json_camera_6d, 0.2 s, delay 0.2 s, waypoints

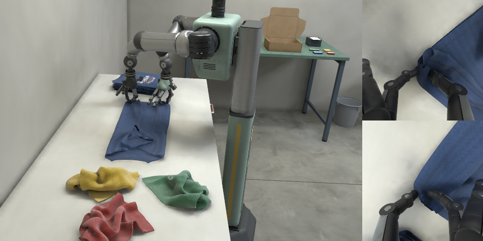R -96 -107 2188, -5 91 41, -73 25 -64, 18, tips 0 -18 145, 23 102 129, 0 18 145, -23 103 129. L -297 -118 2185, -5 91 40, 69 33 -64, 18, tips 0 20 144, 23 -102 129, 0 -16 147, -23 -103 129. Base. Camera 1625, 5 -91 -41
{"right": {"position": [-0.096, -0.107, 2.188], "rotation": [0.686, 0.329, -0.649, -0.726, 0.247, -0.642], "gripper": 0.018, "thumb": [0.000, -0.018, 0.145], "index": [0.023, 0.102, 0.129], "middle": [0.000, 0.018, 0.145], "ring": [-0.023, 0.103, 0.129]}, "left": {"position": [-0.297, -0.118, 2.185], "rotation": [0.720, -0.246, 0.649, 0.692, 0.325, -0.645], "gripper": 0.018, "thumb": [0.000, 0.020, 0.144], "index": [0.023, -0.102, 0.129], "middle": [0.000, -0.016, 0.147], "ring": [-0.023, -0.103, 0.129]}, "base": [0.000, 0.000, 0.000]}

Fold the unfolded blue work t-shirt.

{"right": {"position": [-0.097, -0.104, 2.188], "rotation": [0.686, 0.326, -0.650, -0.726, 0.254, -0.639], "gripper": 0.009, "thumb": [0.000, -0.012, 0.145], "index": [0.023, 0.102, 0.130], "middle": [0.000, 0.013, 0.146], "ring": [-0.023, 0.104, 0.129]}, "left": {"position": [-0.295, -0.116, 2.184], "rotation": [0.723, -0.248, 0.645, 0.689, 0.331, -0.645], "gripper": 0.007, "thumb": [0.000, 0.015, 0.145], "index": [0.023, -0.102, 0.129], "middle": [0.000, -0.008, 0.147], "ring": [-0.023, -0.103, 0.129]}, "base": [0.000, 0.000, 0.000]}
